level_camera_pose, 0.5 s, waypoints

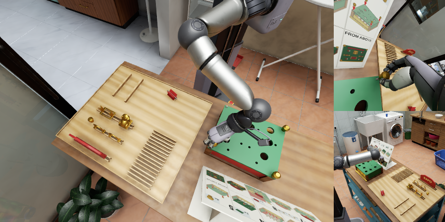R 160 602 193, 1 100 0, -96 1 -29, 18, tips 13 22 104, 20 52 105, 5 53 105, -8 36 47. Base. Camera 748, -2 88 48, 100 3 0
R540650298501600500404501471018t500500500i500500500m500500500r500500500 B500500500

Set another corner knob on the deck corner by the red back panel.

R539655299501600500404501471003t502516495i498492497m500492497
